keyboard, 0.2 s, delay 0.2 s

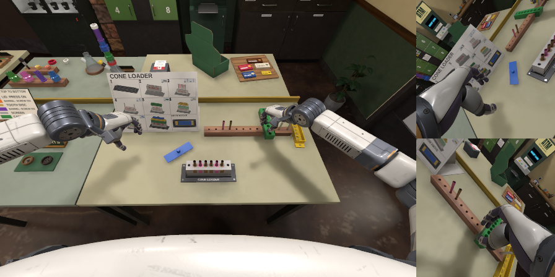R 254 586 476, -3 100 4, -35 -5 94, 26, tips 15 26 125, 23 67 126, 6 67 125, -10 40 66, -22 39 60. L -267 491 342, 0 100 0, -41 0 -91, 59, tips 15 -9 124, 24 -84 126, 6 -84 125, -10 -40 66, -22 -39 60. Base. Head 0 55. Camera 707, 0 82 57, 100 0 0

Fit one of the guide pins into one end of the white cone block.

R> d32 f14 w18
